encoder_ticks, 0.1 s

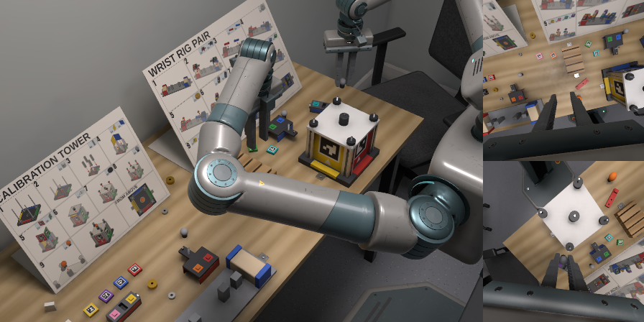R joints 126 42 -113 115 114 -82 113, 522 -210 211, 0 0 -100, 73 68 0, 20. L joints 110 39 -86 108 110 -100 -115, 540 180 258, 0 0 -100, -11 -99 0, 34. Torso joints 606. Base. Camera -118 1027 1275, 45 -54 -71, -78 -62 -3
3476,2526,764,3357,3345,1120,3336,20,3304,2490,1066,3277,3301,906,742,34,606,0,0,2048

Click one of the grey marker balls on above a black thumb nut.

3476,2491,783,3351,3361,1120,3342,0,3304,2489,1066,3277,3301,906,742,34,606,0,0,2048
